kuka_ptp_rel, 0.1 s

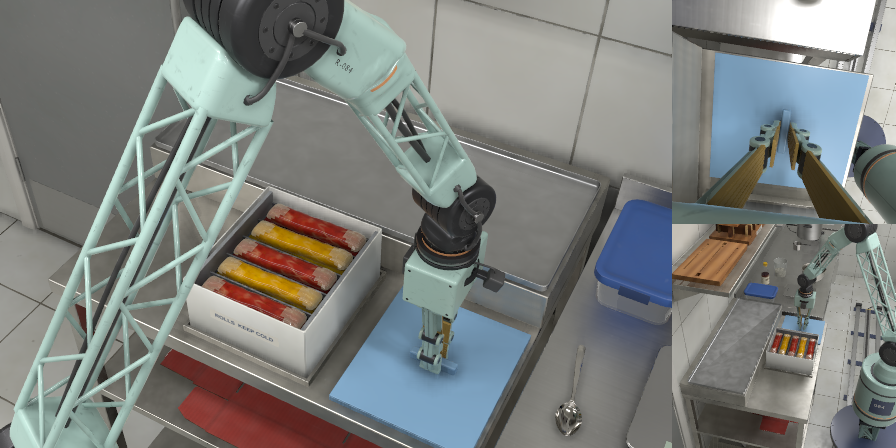R joints 117 27 123 0 30 -118, -249 -537 39, 0 0 -100, 0 100 0, 15. Torso joints 15. Base. Camera -560 349 1209, 35 -63 -69, -88 -48 0

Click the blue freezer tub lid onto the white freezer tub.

PTP_REL {A1 0.01, A2 -1.13, A3 -0.30, A4 0.00, A5 1.36, A6 -0.01}
GRIP(0.0)
